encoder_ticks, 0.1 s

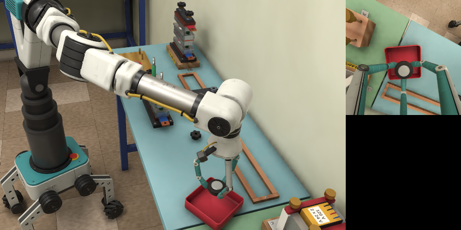R joints 55 111 -72 50 -65 82 54, 197 -868 85, 0 1 -100, 41 91 0, 41, tips 0 -26 198, 24 14 199, -23 14 199. Torso joints 249. Camera -305 -1292 828, 49 62 -61, 80 -60 4
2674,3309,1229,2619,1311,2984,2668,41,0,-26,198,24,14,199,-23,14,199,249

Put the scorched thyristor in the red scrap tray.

2685,3302,1192,2624,1321,2953,2668,26,0,-12,195,4,2,193,-4,3,192,249
